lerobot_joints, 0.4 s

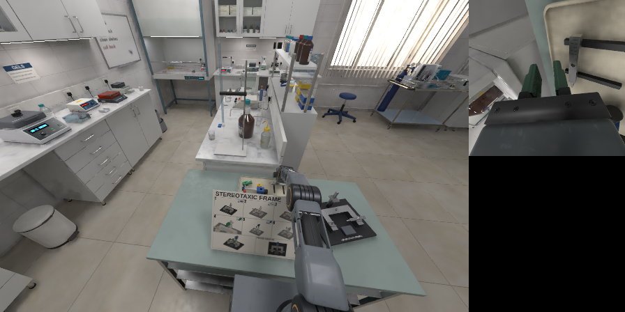R joints 2 79 46 3 19 -95, 777 -25 59, 58 0 -82, -82 0 -58, 24. Torso joints 592. Base. Camera 25 177 830, 77 10 -63, 13 -99 0
{"j1.pos": 2.2, "j2.pos": 79.4, "j3.pos": 45.9, "j4.pos": 3.2, "j5.pos": 19.4, "j6.pos": -95.1, "grip.pos": 26, "t1.pos": 591.6, "forward.pos": 0.0, "left.pos": 0.0, "turn_left.pos": 0.0}

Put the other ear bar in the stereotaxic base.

{"j1.pos": 2.1, "j2.pos": 81.3, "j3.pos": 44.4, "j4.pos": 2.4, "j5.pos": 18.6, "j6.pos": -93.8, "grip.pos": 26, "t1.pos": 591.5, "forward.pos": 0.0, "left.pos": 0.0, "turn_left.pos": 0.0}
